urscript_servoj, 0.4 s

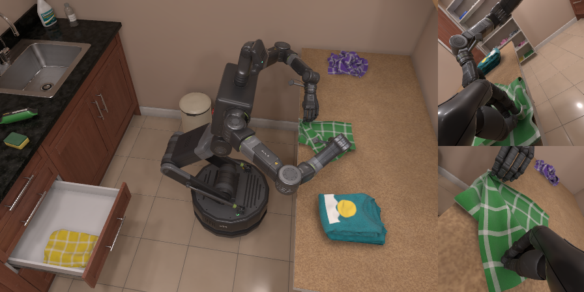R joints 93 44 -84 94 107 -62 -40, 511 -113 836, 0 -1 -100, 9 100 -1, 0, tips 15 47 125, 24 51 126, 5 49 126, -13 47 122, -28 49 109. L joints 75 60 -69 123 108 -47 -35, 391 89 858, 3 -31 -95, -8 95 -31, 0, tips 15 -45 122, 21 -57 125, 4 -53 123, -12 -52 122, -28 -53 109. Torso joints 182. Base. Camera 211 -1233 2130, -14 64 -76, 98 18 -3
servoj([1.6181, 0.7648, -1.4682, 1.6467, 1.8755, -1.0855, -0.6986]) # right
rq_move(255) # right
set_thumb([0.015, 0.047, 0.125]) # right
set_index([0.024, 0.051, 0.126]) # right
set_middle([0.005, 0.049, 0.126]) # right
set_ring([-0.013, 0.047, 0.122]) # right
set_little([-0.028, 0.049, 0.109]) # right
servoj([1.3119, 1.0556, -1.2118, 2.1463, 1.8847, -0.8226, -0.6140]) # left
rq_move(255) # left
set_thumb([0.015, -0.045, 0.122]) # left
set_index([0.021, -0.057, 0.125]) # left
set_middle([0.004, -0.053, 0.123]) # left
set_ring([-0.012, -0.052, 0.122]) # left
set_little([-0.028, -0.053, 0.109]) # left
set_torso([0.182])
set_base([0.000, 0.000, 0.0000])

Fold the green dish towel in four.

servoj([1.6275, 0.7794, -1.4625, 1.6698, 1.8659, -1.0725, -0.6536]) # right
set_thumb([0.016, 0.053, 0.122]) # right
set_index([0.021, 0.045, 0.123]) # right
set_middle([0.004, 0.049, 0.125]) # right
set_ring([-0.013, 0.051, 0.122]) # right
set_little([-0.028, 0.053, 0.109]) # right
set_thumb([0.017, -0.053, 0.119]) # left
set_index([0.020, -0.048, 0.122]) # left
set_base([0.000, 0.000, -0.0002])
